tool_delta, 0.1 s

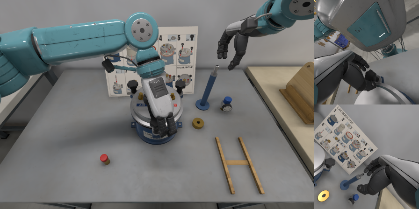R 210 246 381, 0 100 1, -16 -1 99, 42, tips 15 18 124, 21 75 125, 4 75 126. L 2 332 210, 0 100 1, -48 -1 88, 46, tips 13 -15 124, 20 -76 125, 4 -76 125. Base. Head 0 50. Camera 1280, 0 77 64, 100 0 0

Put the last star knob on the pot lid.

R500500500500500500501t500500500i500500500m500500500 L497493500501501480531t503520499i501484500m500483500 B500500500
